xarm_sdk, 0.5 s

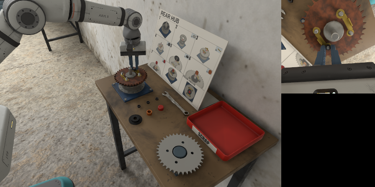R 734 162 96, -1 0 -100, -93 36 1, 13. Base. Camera 498 -594 605, 25 72 -65, 93 -36 -4
arm.set_servo_cartesian([734.4, 162.1, 96.2, 179.5, -0.1, -111.0])
arm.set_gripper_position(98)
base.move(0.0, 0.0, 0.0)

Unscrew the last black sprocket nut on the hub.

arm.set_servo_cartesian([730.4, 161.2, 96.0, 179.9, 0.2, -43.8])
arm.set_gripper_position(72)
base.move(-0.1, 0.0, 0.0)
